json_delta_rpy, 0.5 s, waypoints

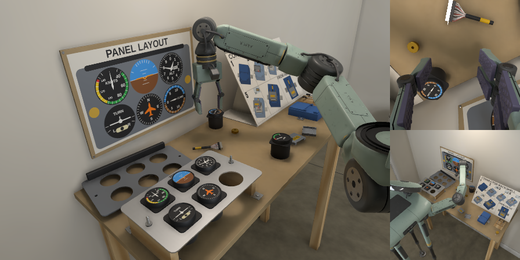R 747 -79 129, -1 0 -100, 51 86 0, 65. Base. Camera 198 537 459, 64 -63 -45, -72 -68 -7

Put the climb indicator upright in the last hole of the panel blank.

{"arm": {"position": {"x": 50.8, "y": -87.4, "z": -31.9}, "rotation": {"roll": -0.2, "pitch": -0.4, "yaw": 6.7}}, "base": {"forward": -0.1, "left": -0.1, "turn_left": 0.0}}
